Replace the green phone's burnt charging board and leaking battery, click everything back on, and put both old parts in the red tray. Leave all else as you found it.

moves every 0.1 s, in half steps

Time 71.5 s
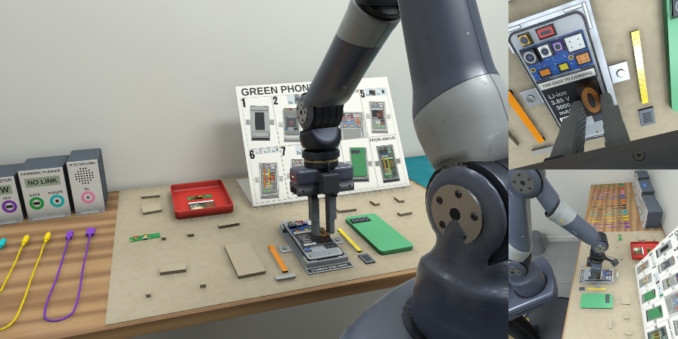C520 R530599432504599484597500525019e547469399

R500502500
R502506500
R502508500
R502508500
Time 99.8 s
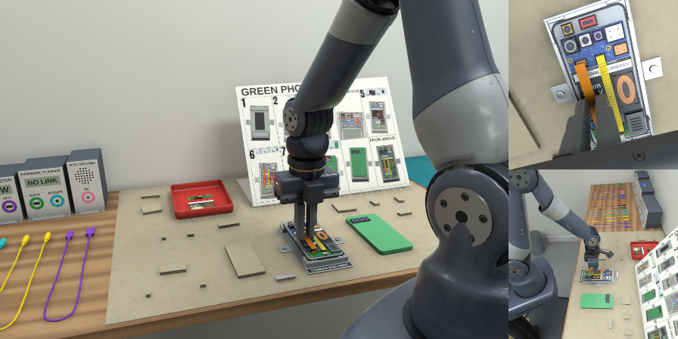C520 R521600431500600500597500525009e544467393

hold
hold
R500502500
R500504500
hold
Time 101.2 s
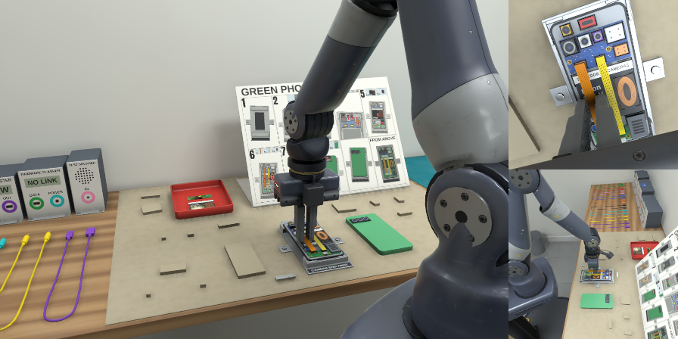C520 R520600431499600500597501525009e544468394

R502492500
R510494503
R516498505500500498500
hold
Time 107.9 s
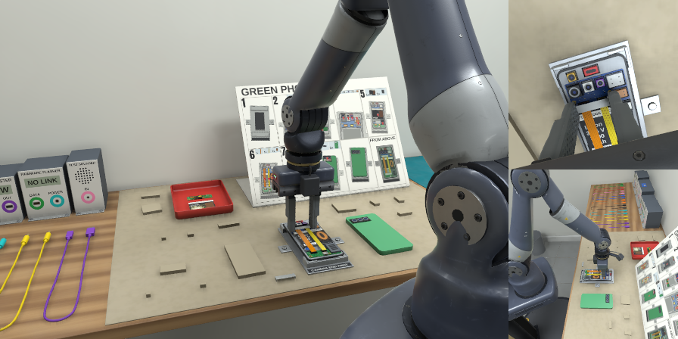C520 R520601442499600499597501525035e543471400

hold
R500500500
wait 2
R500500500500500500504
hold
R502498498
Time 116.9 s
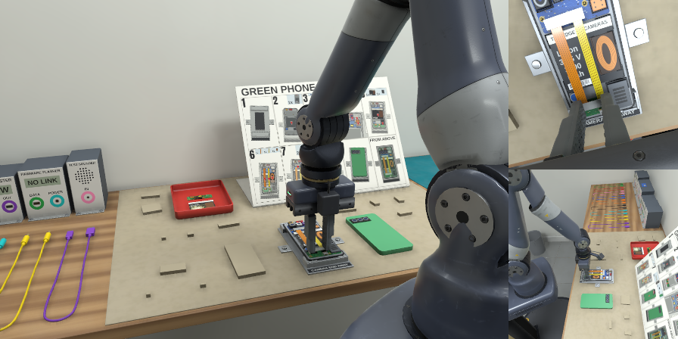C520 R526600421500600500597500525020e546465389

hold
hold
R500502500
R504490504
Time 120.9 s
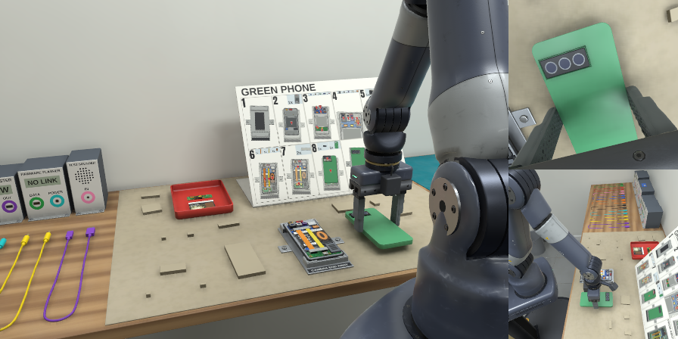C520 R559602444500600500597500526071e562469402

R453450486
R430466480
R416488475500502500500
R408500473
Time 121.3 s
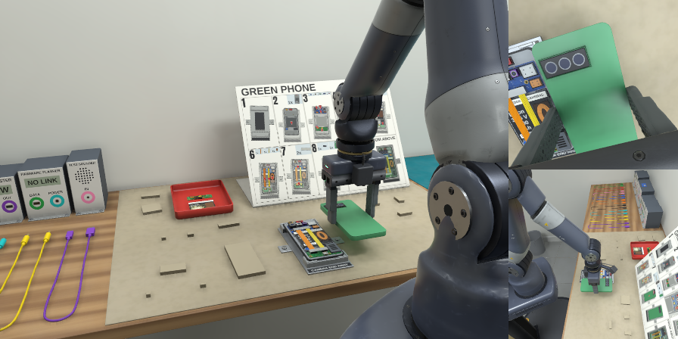C520 R542595439501600501597499525071e556465393

R410502475
R418506479
R432514481
R457520487
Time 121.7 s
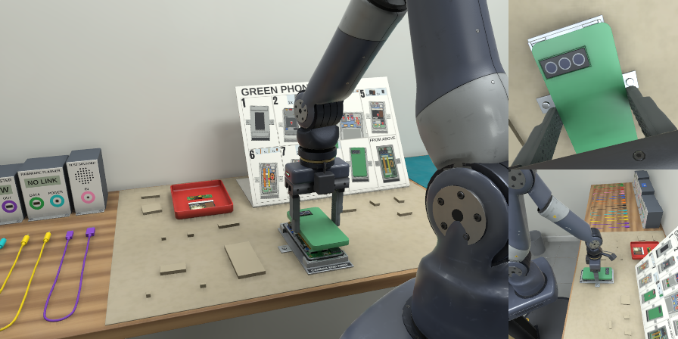C520 R525597435501600501597499525071e548467393

R486522495
R498516500
R500504500500500502500
hold
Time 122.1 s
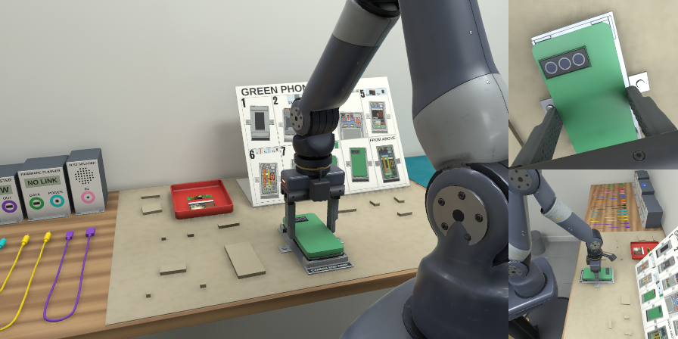C520 R524600435500600501597500525071e545468395

hold
R502502502
R502504502
R500506502
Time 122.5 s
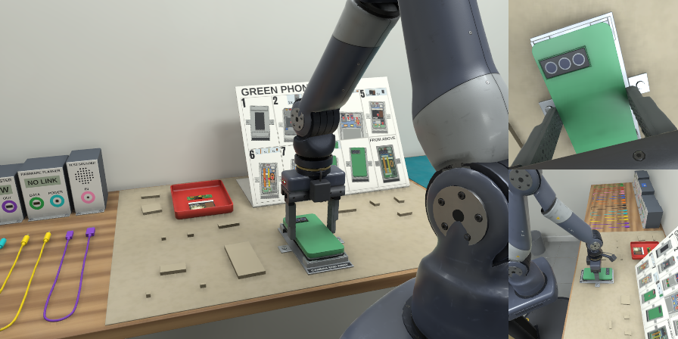C520 R524600435500600501597500525071e545468396

R500504500
R500502500
hold
hold
R500500500500500500507
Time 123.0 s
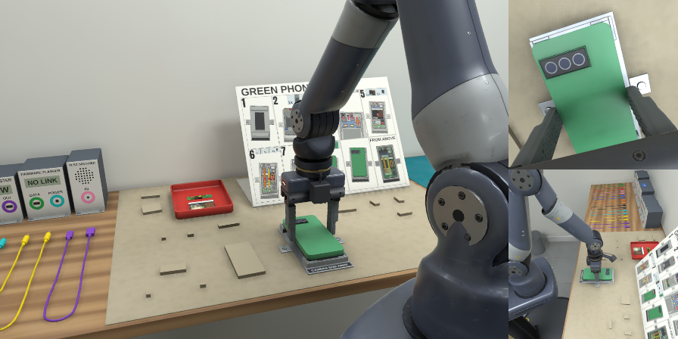C520 R524601435500600501597500525071e545469396

hold
hold
hold
R502498500
R502490500
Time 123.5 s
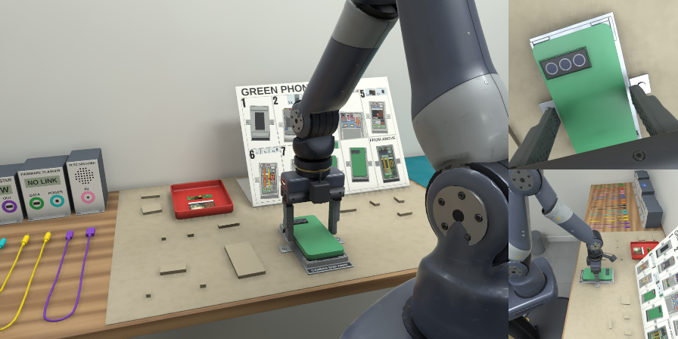C520 R524601435500600501597500525078e545469396

R502482500
hold
R500496500
R500500500500502500466
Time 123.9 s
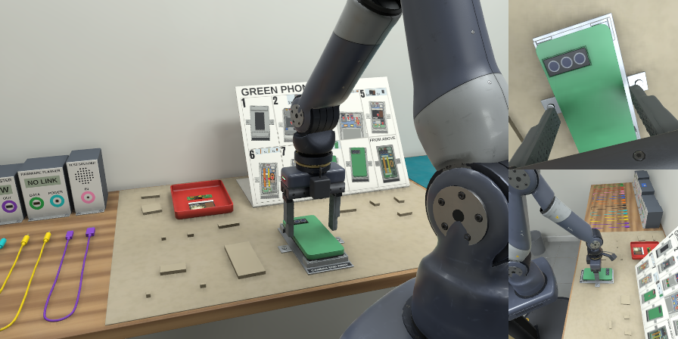C520 R524599435500600501597500525078e546468395

hold
hold
hold
hold
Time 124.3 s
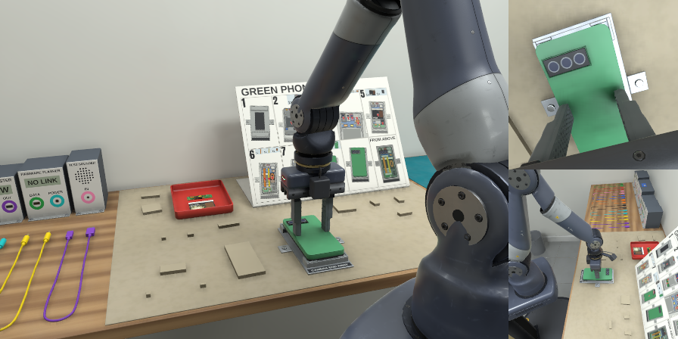C520 R524599435500600501597500524048e546468395

hold
hold
R502510500
R502520500
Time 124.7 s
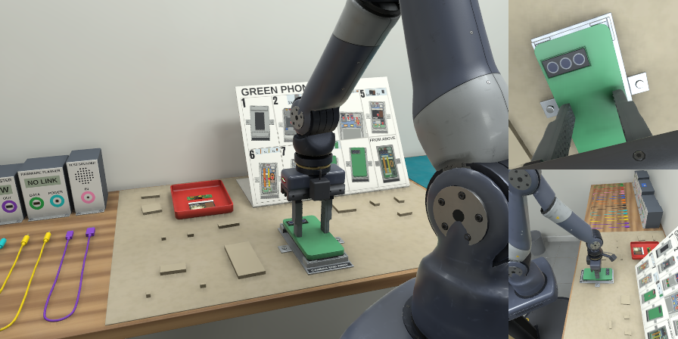C520 R524600435500600501597500524044e546468395

R500516500
R500516500
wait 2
R500496500
R500474500
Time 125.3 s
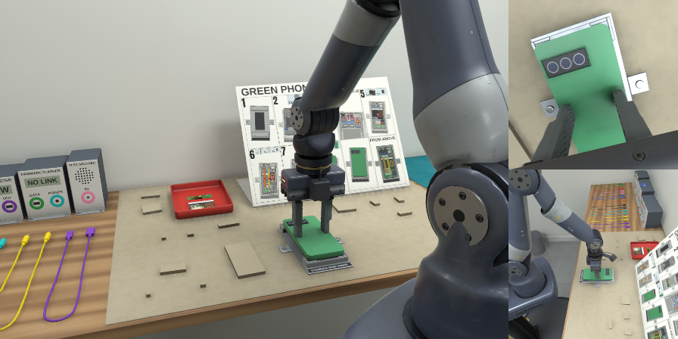C520 R524599435500600500597500524044e546468395

R500434498
R502402498500500500540
R502396498500500500540
R502410500498500500540
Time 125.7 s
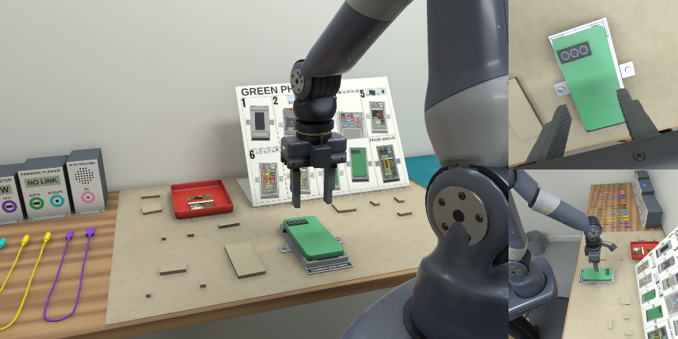C520 R524584435500600501597500524052e553462381

R502446500498500500540
R500482500500500500534
hold
hold
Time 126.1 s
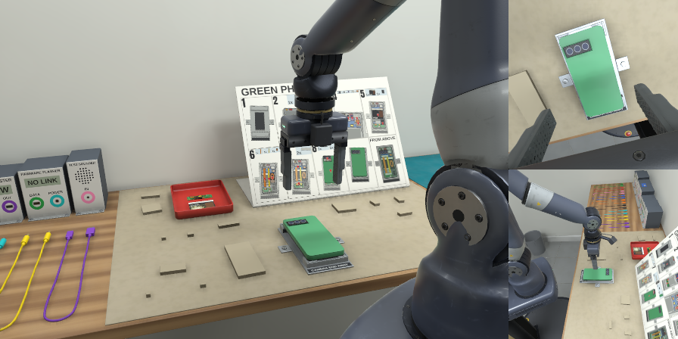C520 R524574435500600500597500524088e556461377

R502500500
hold
hold
hold
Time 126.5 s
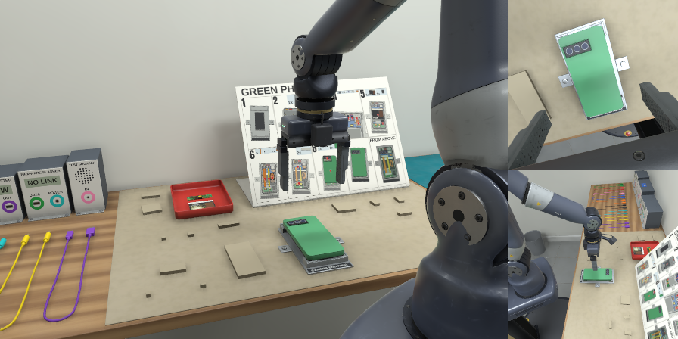C520 R524574435500600500597500524100e556461377

hold
hold
hold
hold
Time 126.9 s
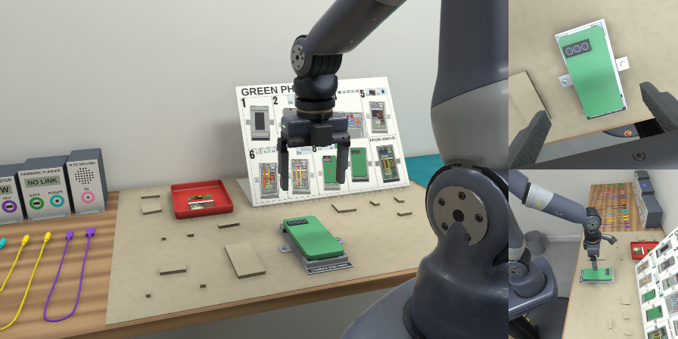C520 R524574435500600500597500524100e556461377

done
